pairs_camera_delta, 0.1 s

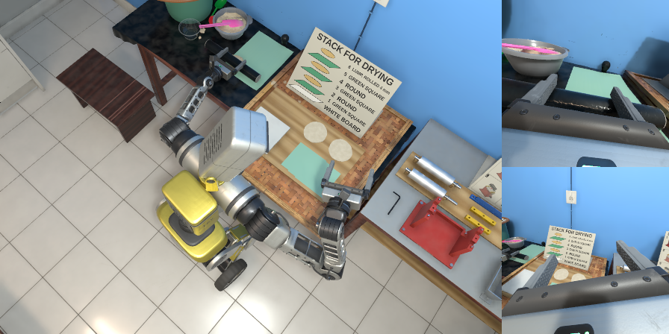R 308 7 1142, 39 -81 43, 89 22 -39, 110. L -75 -522 1755, 63 -68 37, 77 60 -22, 100. Base. Camera 1471, 4 -39 -92

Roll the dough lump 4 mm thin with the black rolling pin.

R: position x=+0 y=-1 z=+1 rotation rx=-0.1 ry=+0.0 rz=+0.0 | L: position x=+15 y=-14 z=+12 rotation rx=-2.0 ry=-1.7 rz=+0.6 grip=-1 | base forward=+0 left=+0 turn_left=+0.0
